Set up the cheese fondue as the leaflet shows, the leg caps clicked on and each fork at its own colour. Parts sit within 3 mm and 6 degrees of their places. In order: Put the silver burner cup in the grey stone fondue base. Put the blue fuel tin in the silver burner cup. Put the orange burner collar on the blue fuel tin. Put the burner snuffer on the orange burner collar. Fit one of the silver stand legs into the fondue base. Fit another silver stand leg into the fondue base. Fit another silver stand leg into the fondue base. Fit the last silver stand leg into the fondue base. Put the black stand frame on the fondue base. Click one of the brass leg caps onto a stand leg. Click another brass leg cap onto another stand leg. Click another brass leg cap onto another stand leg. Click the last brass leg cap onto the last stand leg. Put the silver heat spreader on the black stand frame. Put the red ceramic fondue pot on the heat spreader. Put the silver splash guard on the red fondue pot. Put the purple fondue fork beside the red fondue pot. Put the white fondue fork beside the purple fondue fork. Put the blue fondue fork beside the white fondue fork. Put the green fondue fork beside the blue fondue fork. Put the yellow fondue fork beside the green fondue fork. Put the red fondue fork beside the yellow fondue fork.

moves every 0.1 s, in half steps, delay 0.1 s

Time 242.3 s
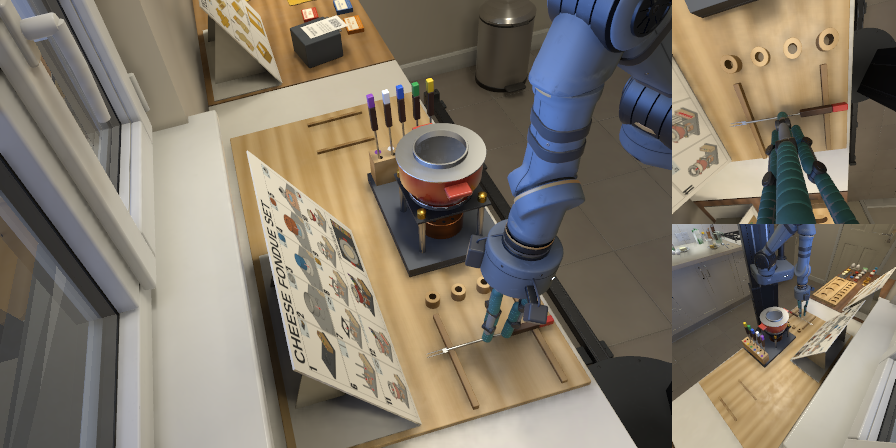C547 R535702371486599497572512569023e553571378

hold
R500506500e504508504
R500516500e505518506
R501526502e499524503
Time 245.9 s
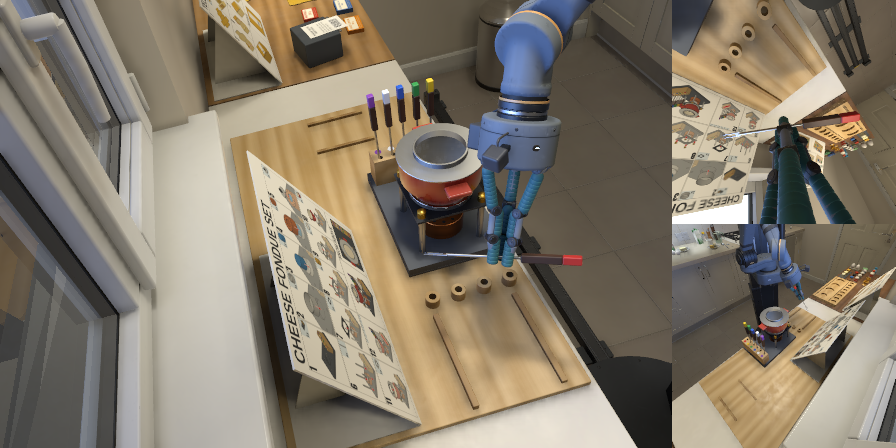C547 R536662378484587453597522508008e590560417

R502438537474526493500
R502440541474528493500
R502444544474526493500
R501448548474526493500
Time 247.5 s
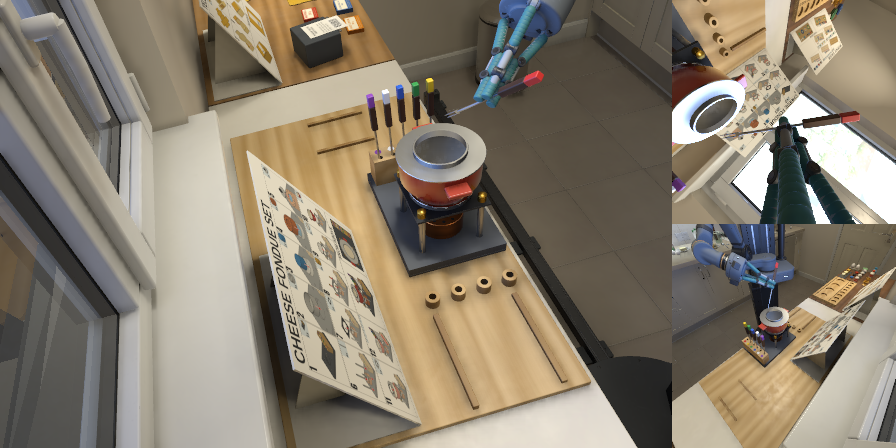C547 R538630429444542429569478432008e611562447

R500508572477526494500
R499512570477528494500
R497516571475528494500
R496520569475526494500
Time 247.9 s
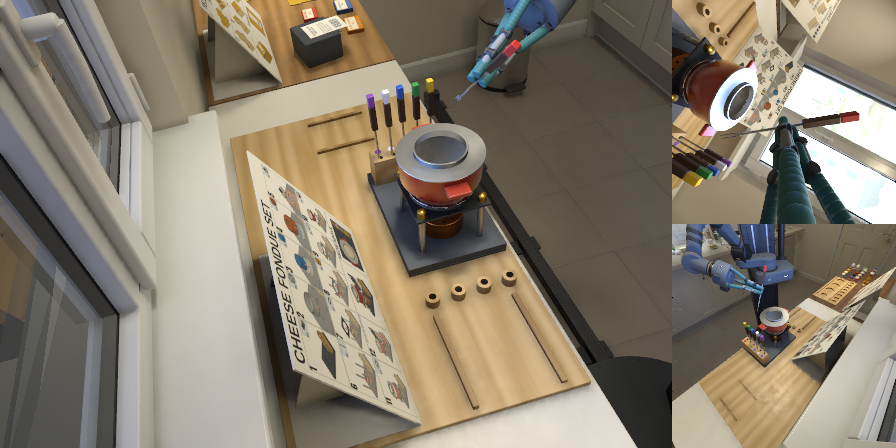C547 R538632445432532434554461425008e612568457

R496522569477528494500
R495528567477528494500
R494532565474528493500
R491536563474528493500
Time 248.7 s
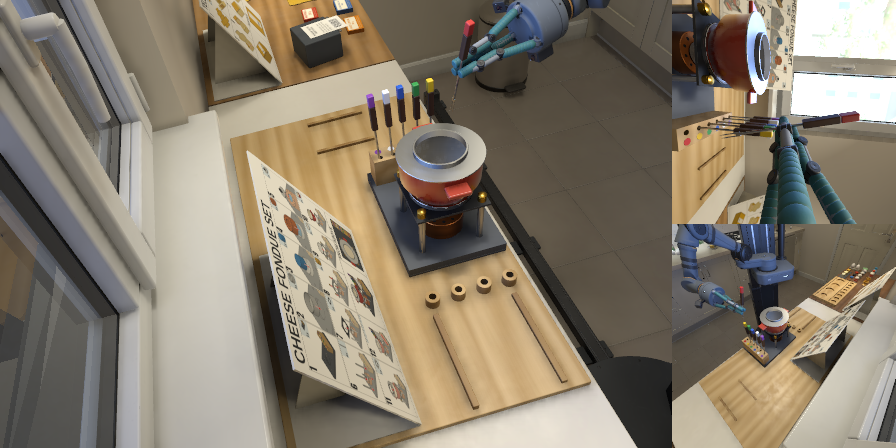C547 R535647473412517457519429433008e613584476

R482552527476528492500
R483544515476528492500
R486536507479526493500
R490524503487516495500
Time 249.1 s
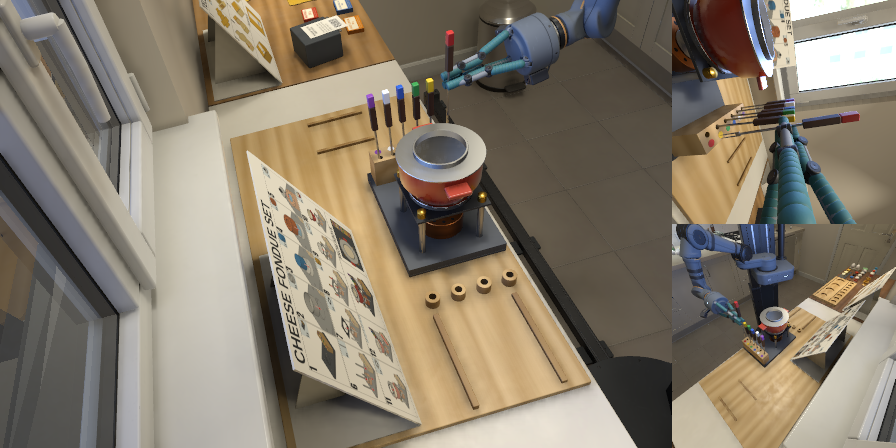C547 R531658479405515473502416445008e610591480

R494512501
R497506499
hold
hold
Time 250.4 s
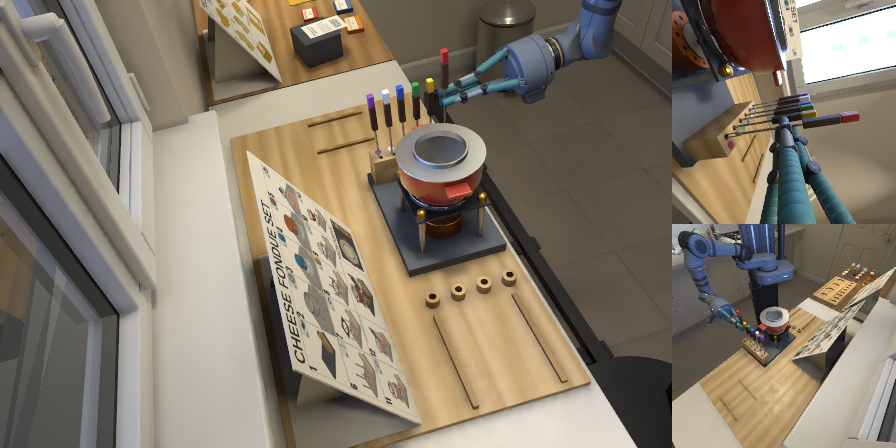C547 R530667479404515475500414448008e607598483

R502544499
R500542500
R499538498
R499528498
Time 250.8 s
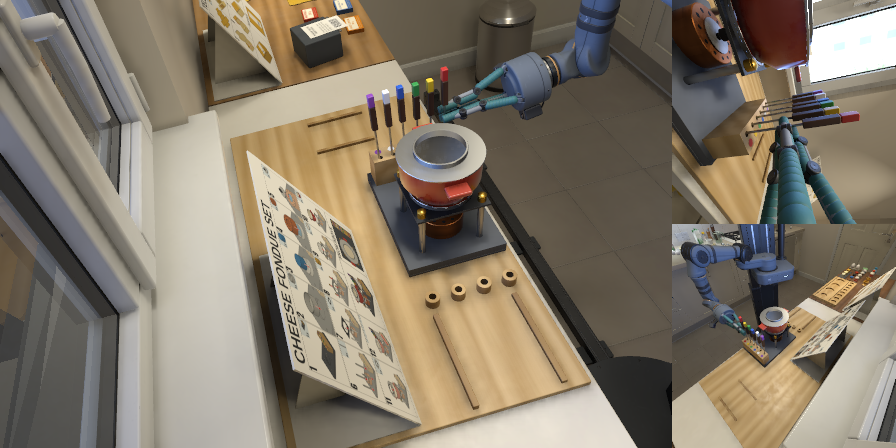C547 R530677479404515475500414448008e605607486

R500516500
R500508500
hold
hold
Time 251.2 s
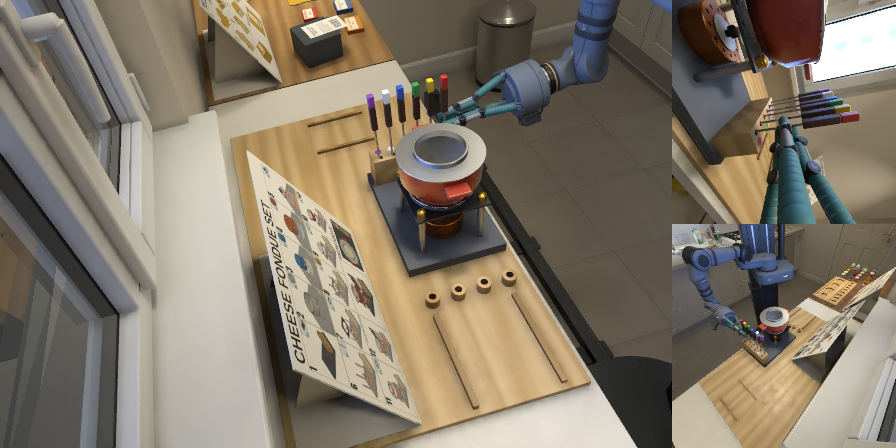C547 R530680479404515476500414448007e605611487

R500500500
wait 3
R500500500500500500515
hold
hold
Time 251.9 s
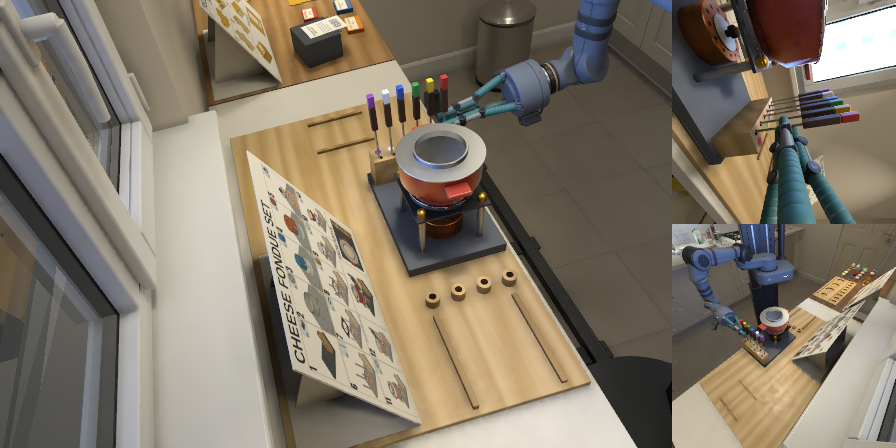C547 R530680479404515476499414448009e605611487

hold
hold
hold
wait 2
R512498505500500500540
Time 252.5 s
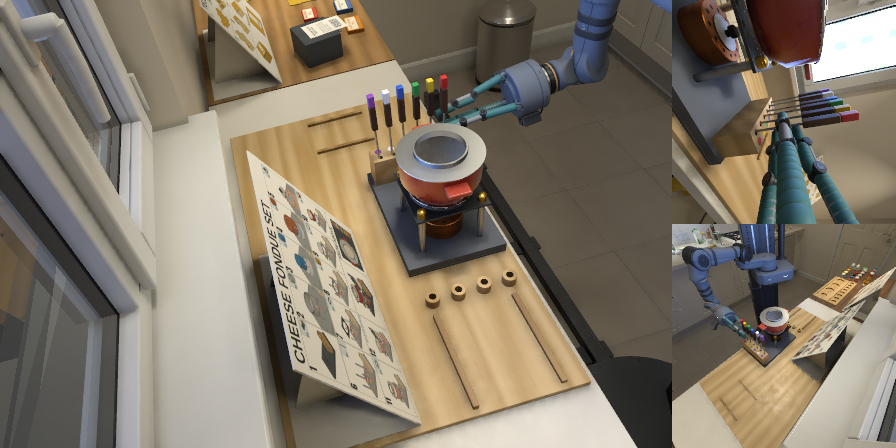C547 R530680479404515476499414448023e605611487

R524498508500500500540
R527496509500500500540
R524496508500500500540
R534490510500500500537
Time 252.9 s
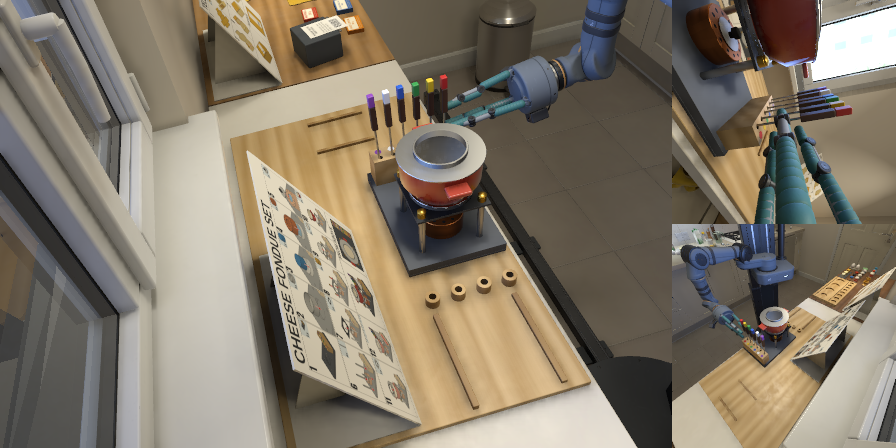C547 R535679480404515476499414448037e608610488

R546480511
R554464514
R554454514
R549450514
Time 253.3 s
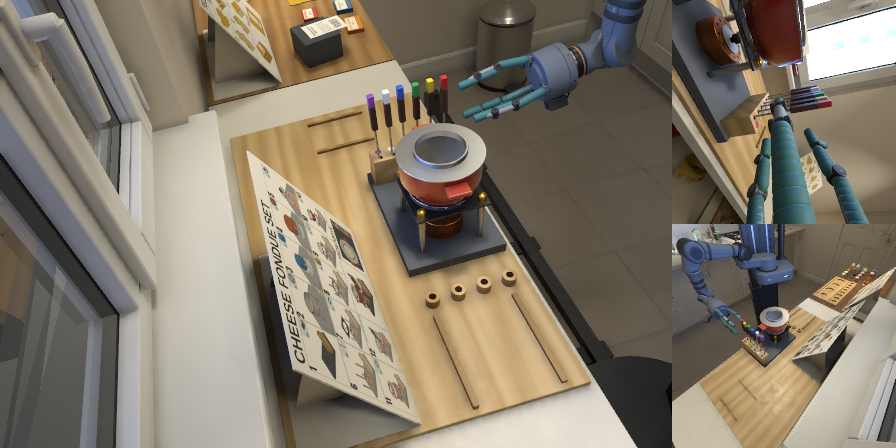C547 R545673483404516476499415448070e617606489

R543452510
R531464509
R519478506
R508490503
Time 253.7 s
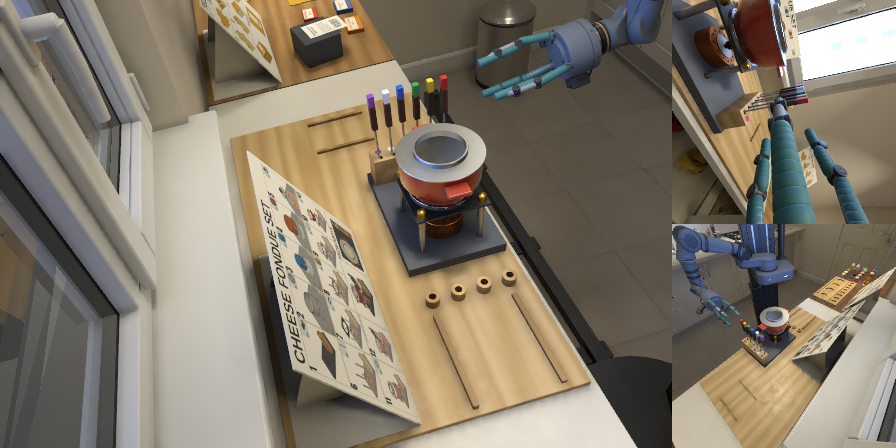C547 R553664485404516476499415448070e626597486

hold
hold
hold
hold
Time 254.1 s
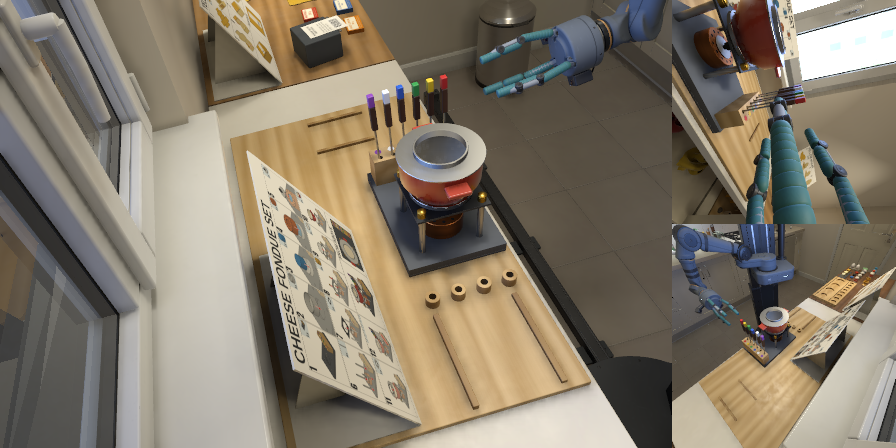C547 R554664485404516476499414448070e627596486

hold
hold
hold
hold
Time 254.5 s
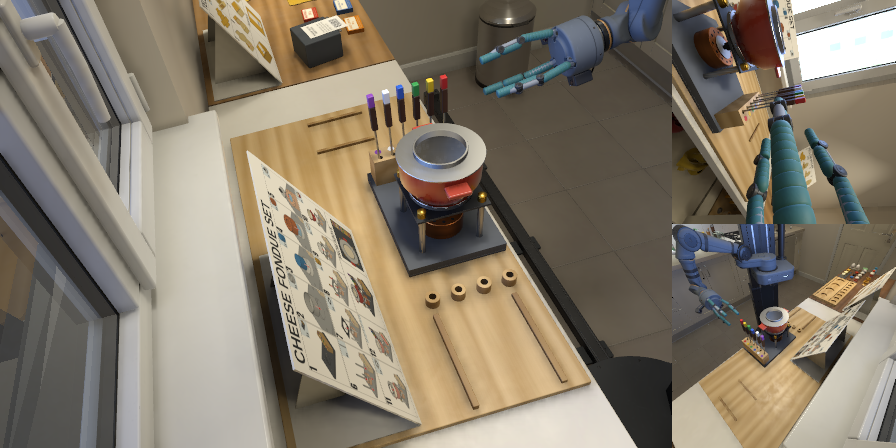C547 R554664485404515476499414448070e627596486

done
